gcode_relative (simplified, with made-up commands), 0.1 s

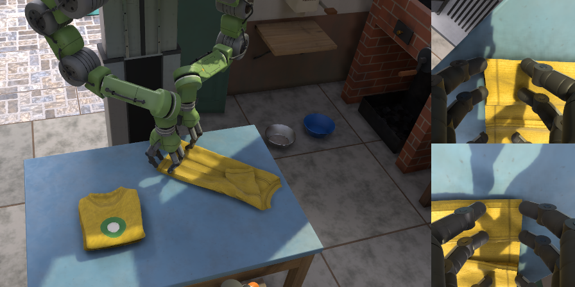R 275 -23 29, -3 2 -100, -71 -70 1, 33, tips 18 -25 147, 18 24 146, -18 25 146, -18 -25 147. L 190 66 28, 3 -3 -100, 71 71 0, 34, tips 19 25 146, 18 -25 147, -18 -25 147, -18 25 147. Base. Camera 1256 -332 1096, -65 32 -68, 37 93 8

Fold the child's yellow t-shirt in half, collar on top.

T1 G91 G1 X-0.1 Y0.5 Z-3.3 A0.0 B0.0 C0.0 S33.6
T2 G91 G1 X0.5 Y0.1 Z-3.3 A0.0 B0.0 C0.0 S34.1
